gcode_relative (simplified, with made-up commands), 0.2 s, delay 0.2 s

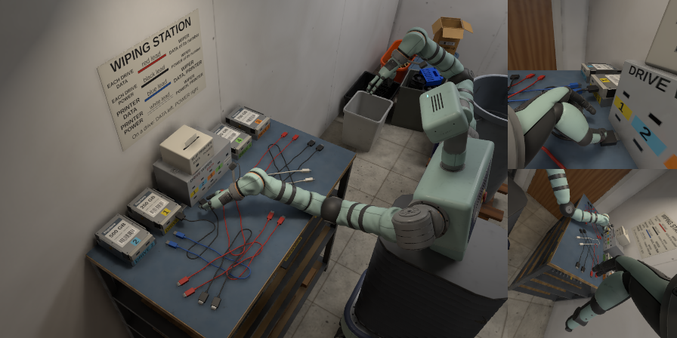R 420 -309 233, 16 -8 -98, 42 91 0, 81, tips 13 -10 103, 18 89 104, 3 90 105. L 744 385 39, 78 1 -62, 2 -100 0, 18, tips 12 -18 104, 13 -61 105, 5 -36 59. Base. Camera 100 1050 1132, 39 -58 -71, -84 -55 0

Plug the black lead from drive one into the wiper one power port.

T2 G91 G1 X0.0 Y0.0 Z0.0 A0.0 B0.0 C0.0 S19.4
T2 M100 (thumb) 0.8 0.6 1.0
T2 M100 (middle) 0.0 0.2 0.9
